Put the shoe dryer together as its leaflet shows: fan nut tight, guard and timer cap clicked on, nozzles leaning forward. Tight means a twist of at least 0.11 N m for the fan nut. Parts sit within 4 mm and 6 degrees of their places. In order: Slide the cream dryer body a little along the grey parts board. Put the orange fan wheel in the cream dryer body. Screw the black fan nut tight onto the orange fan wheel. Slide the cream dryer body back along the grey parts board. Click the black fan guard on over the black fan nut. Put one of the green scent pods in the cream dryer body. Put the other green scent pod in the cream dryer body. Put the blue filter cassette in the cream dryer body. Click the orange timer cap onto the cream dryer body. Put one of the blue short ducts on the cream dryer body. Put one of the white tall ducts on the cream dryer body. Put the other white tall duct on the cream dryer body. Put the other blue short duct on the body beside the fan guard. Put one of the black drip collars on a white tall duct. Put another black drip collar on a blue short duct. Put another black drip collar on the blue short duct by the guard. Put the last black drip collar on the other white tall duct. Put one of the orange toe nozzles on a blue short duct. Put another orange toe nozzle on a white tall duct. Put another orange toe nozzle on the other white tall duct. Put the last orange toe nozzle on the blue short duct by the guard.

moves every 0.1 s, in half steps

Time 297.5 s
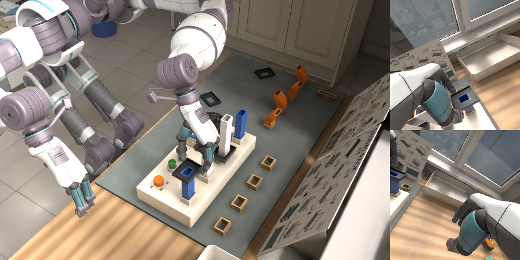C543 R431710415501600500566499425044t522526653i530590655m506591655e311692473 L502717451486598487419496559030t521477653i522410655m509444579e520667586

L497522501500500487500
L504530500
Re500498500 L504536500e508534497
L504544502e511550496
L502548501e510548498
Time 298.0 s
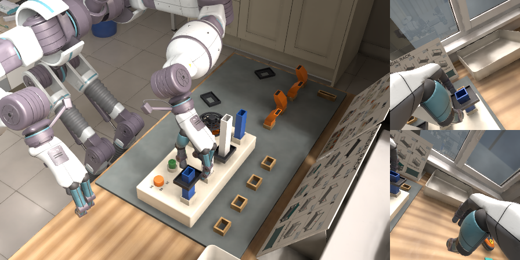C543 R431710415501600500567499425044t522526653i530590655m506591655e311691474 L503725451491599488419500559030t521477653i522410655m509444579e520672585

L500554500
L498558499
L498548499
L500536500
L500524500
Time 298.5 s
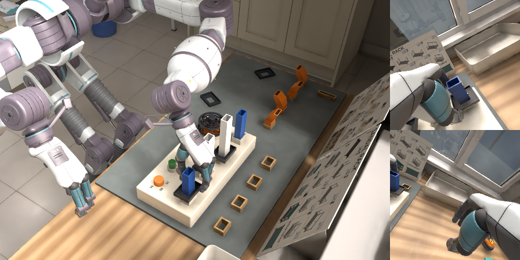C543 R431710415501600500566499425044t522526653i530590655m506591655e311692474 L503738451491599487419500559030t521477653i522410655m509444579e521681584

L500518500e501520498
L500512500e504526502
L500506500e504526502
Le502518501
hold
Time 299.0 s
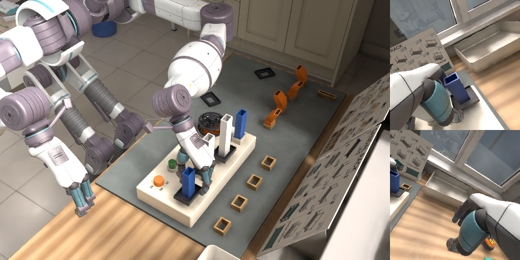C543 R431710415501600500567499425044t522526653i530590655m506591655e311692474 L503741451491599487419500559030t521477653i522410655m509444579e522686584

hold
hold
Lt501493499i501508498
L500498500t500498500i500503500
Lt500501500i500499500
hold
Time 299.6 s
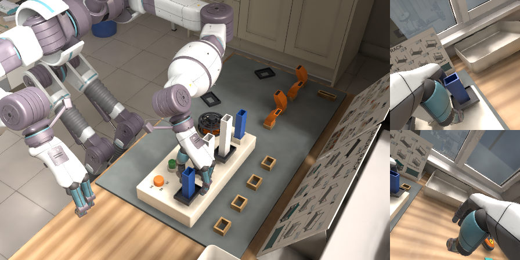C543 R431710415501600500566499425044t522526653i530590655m506591655e311692474 L503740451491599487419500559031t521479653i522409655m509444579e522686584

Lt500501500i500499500
L500498500t500501500i500499500
L500488500t500503500i499497500
L500474500t500506500i499492500m500501504
L500452500i500492500m500500507
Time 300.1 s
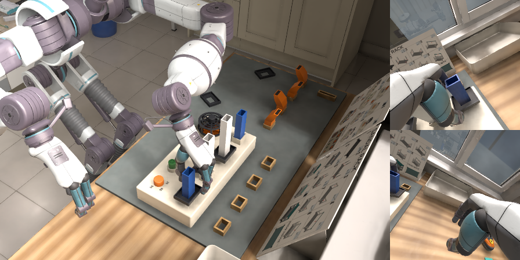C543 R431710415501600500566499425044t522526653i530590655m506591655e311692474 L503738451491599488419500559037t521482653i521405655m509444580e522685584

L502434501t500503500m500500507e497464501
L502414501i500498500m500500507e494450499
L499402502t501499500m500501506e491444500
Re499498502 L499392502m500501506e489444499
L504394506500502500500e494448504
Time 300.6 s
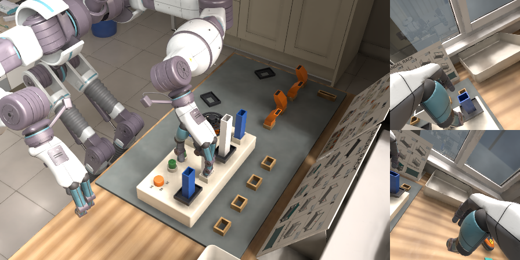C543 R431710415501600500567499425044t522526653i530590655m506591655e311691474 L503716451491599487419501559041t522484653i521399655m509445591e520673585

L515412532499506502500e516446535
L530430562496510503500e545458567
L543454589496510503500e563476589
L547466597498510504500e566490600
L547484602498510504500e565506602
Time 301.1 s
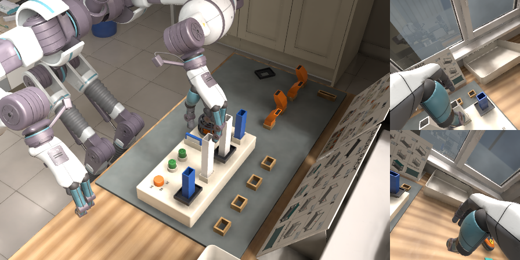C543 R431710415501600500567499425044t522526653i530590655m506591655e311692473 L510699467490598486423501564041t522484653i521399655m509446593e531664602

L547486599497510505500e561510606
L546492601500510504500e555516606
L547490602500510504500e547514606
L547492604498510504500e542514608
L548494605498508504500e538522608
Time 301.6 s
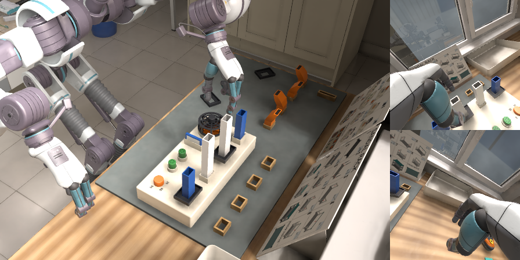C543 R431710415501600500567499425044t522526653i530590655m506591655e311692473 L522696493486598484429501571041t522484653i521399655m509446593e545668629

L547494602498508504500e530518609
L547498602500508504500
L547498602500510504500
L547500602500510504500e514526610
L547500602500508504500e508520609
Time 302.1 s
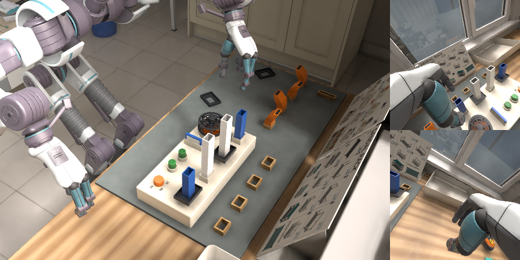C543 R431710415501600500567499425044t522526653i530590655m506591655e311692473 L534694520482597484435501576041t522484653i521399655m509446593e551674658

L547500602498508504500e502520608
L546502601498508504500
L547500602498508504500
L547502602500508504500
L548502600500508504500e483518597
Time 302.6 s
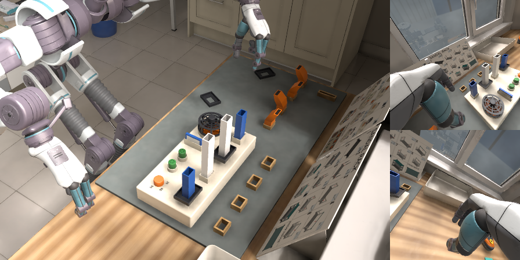C543 R431710415501600500567499425044t522526653i530590655m506591655e311691474 L546694546479596483440501580041t522484653i521399655m509446593e550680686

L547502599500508504500e479516597
L546504601498508504500e475520590
L546504601498510504500e472520587
L547506602500510504500e470518583
L548508600500508504500e469518576
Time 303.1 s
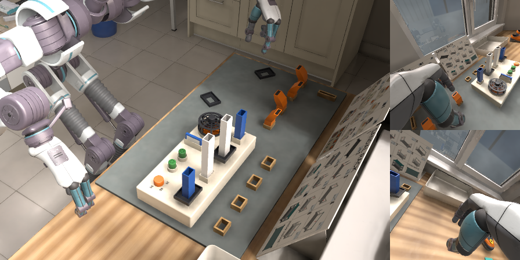C543 R431710415501600500567499425044t522526653i530590655m506591655e311692474 L556695570475595483446501584041t522484653i521399655m509446593e543685710

L547506597498508504500e466514572
L547510599498508504500
L546510601498508504500
L546514601500508504500
L547514599500510504500
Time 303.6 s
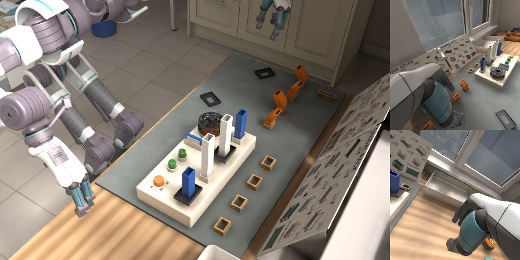C543 R431710415501600500567499425044t522526653i530590655m506591655e311691474 L569698599471594483453501588041t522484653i521399655m509446593e533690729

L547518597500510504500
L546524597500510504500e470504543
L543536593500510504500e468506542
L539548582498510504500e474506534
L526576551501508503500
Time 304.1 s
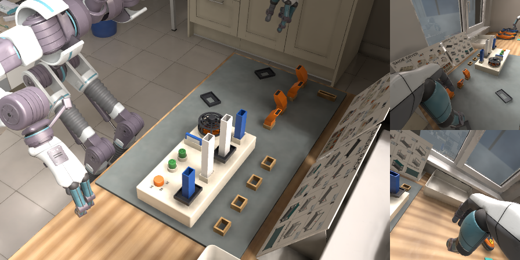C543 R431710415501600500567499425044t522526653i530590655m506591655e311691474 L580705623466593485462501592041t522484653i521399655m509446593e525692740

L510600521
L500610500
L498612499500500500500
L500610500
L500610500
